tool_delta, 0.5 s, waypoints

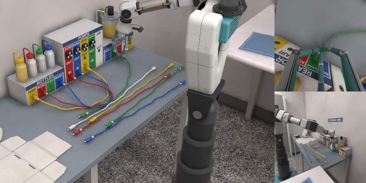R -55 977 1815, -11 99 9, -60 0 -80, 5, tips 0 -9 201, 8 5 201, -4 7 199. Base. Camera 1795, 2 55 83, 100 -3 0

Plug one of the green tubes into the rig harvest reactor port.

R495502495500490494499t500514495i484490493m511489494 B500500500
